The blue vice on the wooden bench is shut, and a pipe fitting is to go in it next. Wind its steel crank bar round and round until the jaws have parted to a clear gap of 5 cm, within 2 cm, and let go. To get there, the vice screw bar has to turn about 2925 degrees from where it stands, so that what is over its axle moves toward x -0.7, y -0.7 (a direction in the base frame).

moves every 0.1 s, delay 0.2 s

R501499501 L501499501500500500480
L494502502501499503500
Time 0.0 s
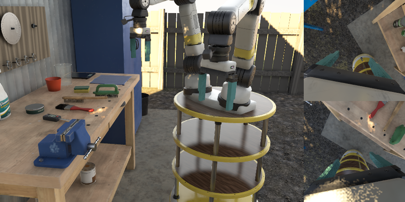C519 R487562589500600500440500580110e547484653 L555580471500600500440500580110e602494544

L482507503504497507460
R500500501 L470513504507495511500
R500500501 L460517504509493515460
L454518505510492518461
L453518505510492519460
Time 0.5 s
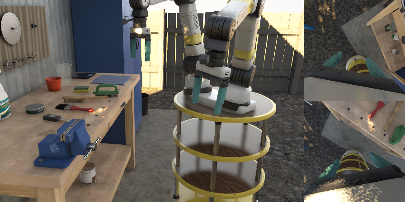C519 R487562589500600500440500580110e547484653 L545584472488599507436486576078e600496541

L453517505510492519500
L453517505511492518460
L453516505511492518500
L453516504510492519460
L453515504510492519471
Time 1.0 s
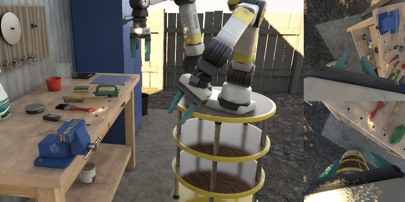C519 R487562589500600500440500580110e547484653 L519594474454586522436451559038e597504529

L453515504510492519500
L453514504510492519500
L453513504510492519500
L453513504510492519500
L453512504511491519500
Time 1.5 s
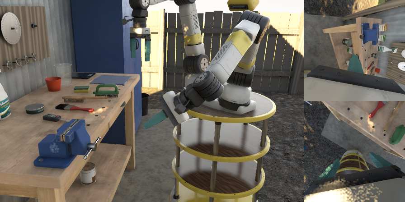C519 R487562589500600500440500580110e547484653 L493603476425560528451421538000e596517516

L453511503511491519500
L454510503510492519500
L454509504510492518500
L453507504510491518500
L458504504509492517500
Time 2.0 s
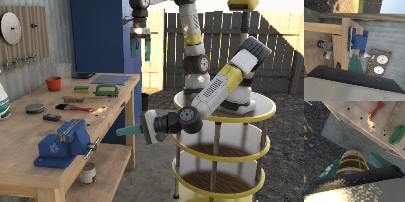C519 R487562589500600500440500580110e547484653 L467609477406525524478404515000e594541502

L468501504507494514500
L476499504504496509500
L481498504
L486498504
L489499504
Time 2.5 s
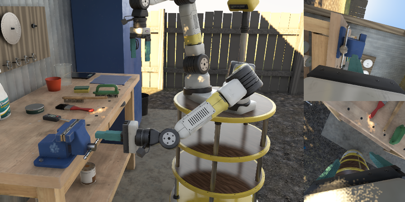C519 R487562589500600500440500580110e547484653 L448611478401500515500400500000e587565496

L493499502
L498499501
hold
hold
hold
hold
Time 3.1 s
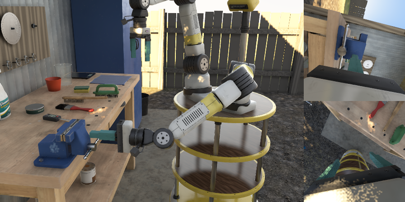C519 R487562589500600500440500580110e547484653 L444611479401500515500400501000e583567497

L501499502
L501498503
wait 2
L501500502
L503507509
L505517516
L505530514
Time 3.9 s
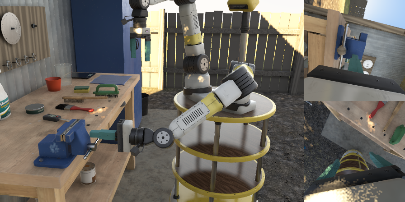C519 R487562589500600500440500580110e547484653 L444611479401500515500400501000e583567497

L503539507
L500541493
L498545479501500498500
L496533465
L495518456
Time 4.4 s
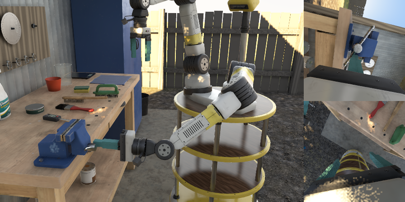C519 R487562589500600500440500580110e547484653 L446624483401497515503400501000e583578496

L495485458
L497467465
L500453483
L503449501
R502499502 L506454520
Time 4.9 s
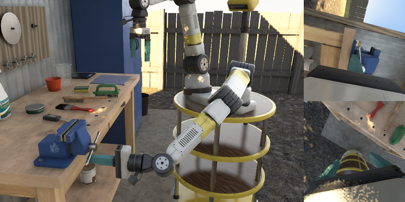C519 R486562589500600500440500580110e547484653 L443628465401500516500400500000e573585501

L508460534
L509478545
L508503547
R500500501 L506525540e504515497
L503539525e494526500
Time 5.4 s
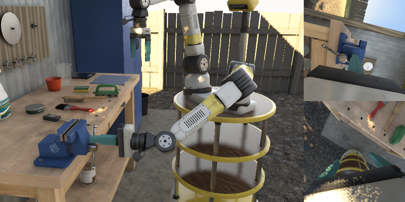C519 R487562589500600500440500580110e548484653 L446613474401501513499400501000e584568497

L500544502
L498545486
R499500501 L496537471
L494523458
L494489459
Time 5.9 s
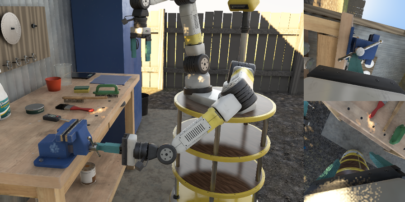C519 R487562589500600500440500580110e547484653 L447627480401496515504400501000e582580497

R501499501 L496470463
R502499502 L499455479
L502450496
L505453516
L507458531
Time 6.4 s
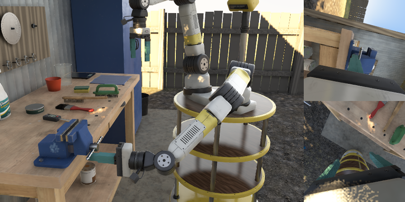C519 R486562589500600500440500580110e547484653 L445624464401501516499400500000e574581500

R502499502 L509473543
L509499547
R500500501 L506522542
L504536531
L501543507
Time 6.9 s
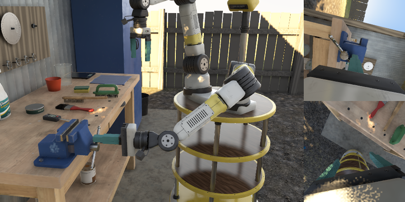C519 R487562589500600500440500580110e548484653 L448614476401501512499400501000e587567496

L498545490
L496538474
L495523460
L495491458
R501499502 L496473461
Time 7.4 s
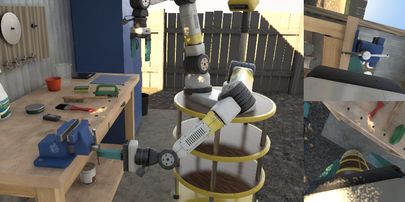C519 R487562589500600500440500580110e547484653 L448632477401499515501400500000e581583497

L499457476
L502450494
L505453514
R502499501 L507456529
L509471541e521472496
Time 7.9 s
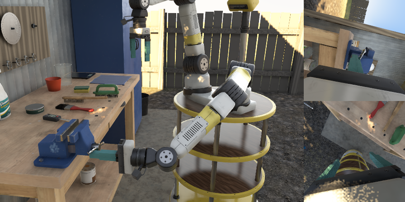C519 R486562589500600500440500580110e547484653 L446623464401501516499400500000e577577499

L509495548e516490496
L507519544e509512496
L505534535
R499500501 L502543511
L499545492
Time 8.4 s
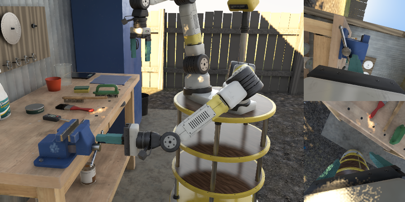C519 R487562589500600500440500580110e548484653 L450616480401500512500400501000e588568496

L496539476
L495528462
L494496458
R501499502 L496477460
L498459474
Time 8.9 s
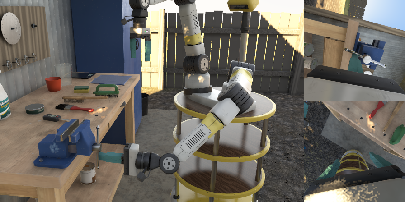C519 R487562589500600500440500580110e547484653 L450632475401498516502400500000e580584498

L501450490
L504452511
L507455526
R502499502 L508468539
L509488547
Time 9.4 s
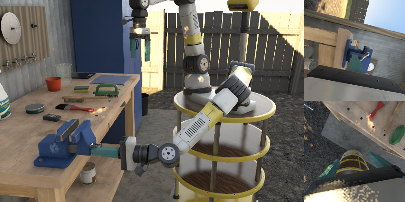C519 R486562589500600500440500580110e548484653 L449619465401502515498400500000e580573498

R500500501 L507506543
L505513536
L502511518
hold
hold
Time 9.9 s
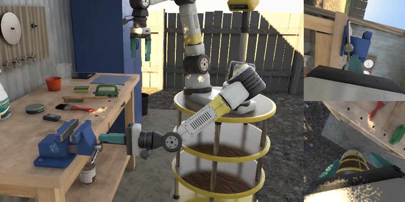C519 R487562589500600500440500580110e548484653 L452616482401500513500400500000e590567495

R501499501 L501499502
hold
L501501501
L500511502
L500523502
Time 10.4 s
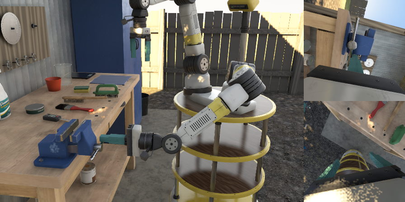C519 R487562589500600500440500580110e547484653 L452618484401499515501400500000e590568495

L499535492
L497541480
L495532466
L494519458
L494492458
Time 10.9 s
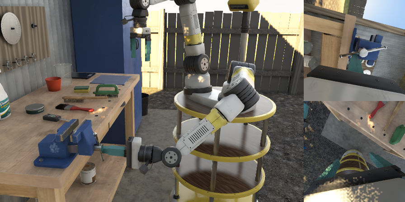C519 R487562589500600500440500580110e547484653 L452630478401498515502400500000e586578496

L496473461
L499457476
L502451494
L505453514
L507457529
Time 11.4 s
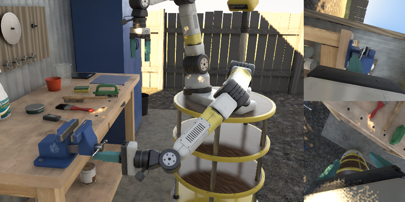C519 R486562589500600500440500580110e547484653 L449625464401500516500400500000e578580498

L508472542e520473497
L508500546
L506520542
L505536531
R499500501 L501544509
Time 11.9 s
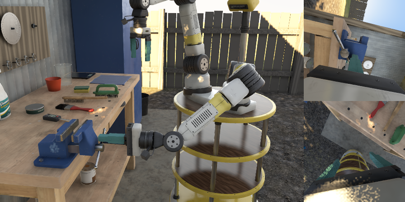C519 R487562589500600500440500580110e548484653 L453614478401500513500400501000e589564496

L499546490
L496539475
L495529462
L494496458
R502499501 L496476460
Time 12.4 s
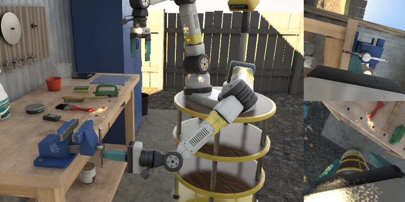C519 R487562589500600500440500580110e547484653 L452632475401498515502400500000e584580496

R502499502 L499460474
L501452492
L504453512
L507455527
R502499502 L508469539
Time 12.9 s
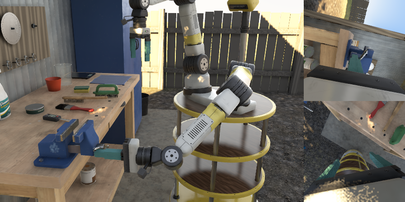C519 R486562589500600500440500580110e547484653 L451621464401502515498400500000e580575498

L509492547
R500500501 L507517544
L505534534
L501544512
L498545493
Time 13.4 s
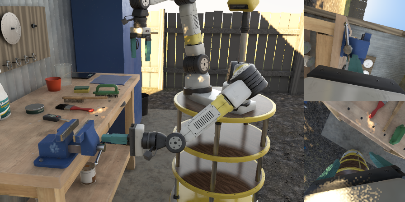C519 R487562589500600500440500580110e548484653 L455617481401500513501400501000e591565495

L496540477
L495531463
L494501458
R502499501 L496480459
R502499502 L498462471
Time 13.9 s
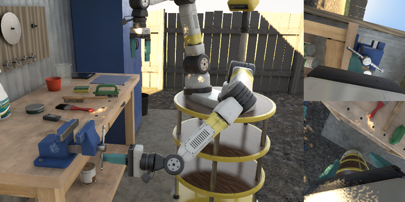C519 R486562589500600500440500580110e547484653 L453633471401499516501400500000e584581496

L501452488
L504452510
L506454524
R502499502 L508467537e519468498
L509490547
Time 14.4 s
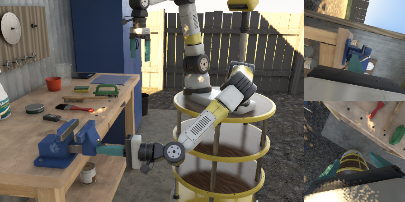C519 R486562589500600500440500580110e548484653 L453618465401503514497400500000e583571497

R500500501 L508515544
L506530538
L503542517
L499545497
L497542480
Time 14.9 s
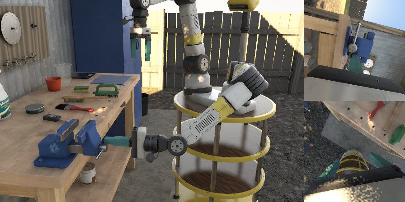C519 R487562589500600500440500580110e548484653 L457620481401499513501400501000e592566495

R499500500 L495534466
L494505457
L495484457
R502499501 L497465467
R502499502 L500454485500498499500
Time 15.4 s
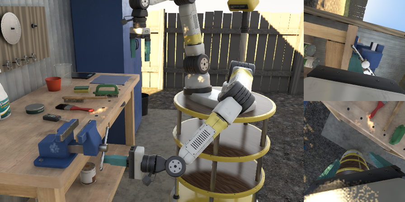C519 R486562589500600500440500580110e547484653 L455632470401498517502400500000e582581497

L503452506
R501499502 L506453521
L508464535
L509483546
L507514545
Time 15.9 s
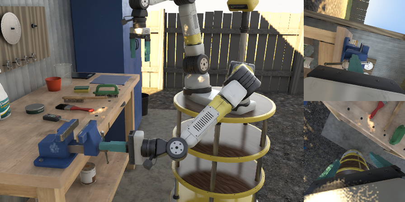C519 R487562589500600500440500580110e548484653 L455613468401501514499400501000e586566496

R500500501 L505528540
L503535524
L501531509
L500523505
R500500501
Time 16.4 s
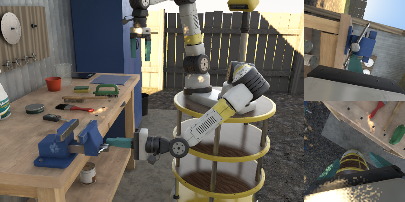C519 R487562589500600500440500580110e547484653 L458622482401499514501400501000e593568494

hold
R501499502 L501499502
L503499501
L510497500
L520495499500500500540
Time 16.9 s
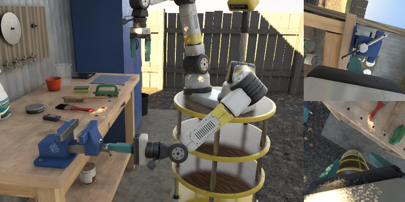C519 R487562589500600500440500580110e547484653 L458627483401500515500400500000e591571494

L531493497500500500540
L538492496500500500540
L539488496500500500540
L537483496500501500540
L531481497500501500540
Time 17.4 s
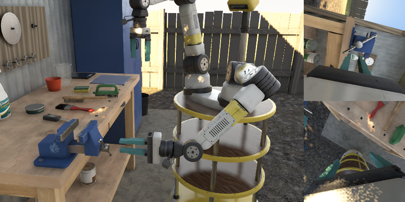C519 R487562589500600500440500580110e547484653 L473624481401500514500400500038e602566493

L522482498500500500540
L511488499500500501524
hold
L501499501
hold
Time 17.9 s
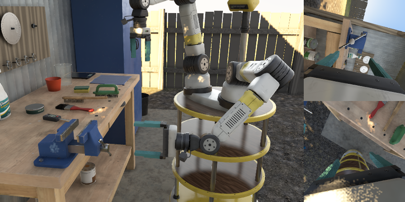C519 R487562589500600500440500580110e547484653 L485616479401500514500400500110e613556494

hold
L500499501
hold
hold
hold
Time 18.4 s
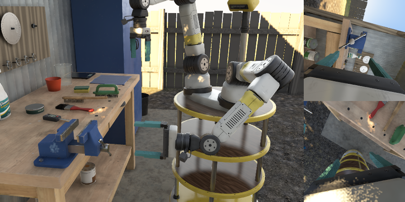C519 R487562589500600500440500580110e547484653 L485616479401500515500400500110e613557494

hold
hold
hold
hold
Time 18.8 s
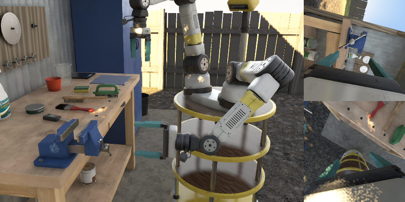C519 R487562589500600500440500580110e547484653 L485616479401500515500400500110e613557494

hold
hold
hold
hold
hold
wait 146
done
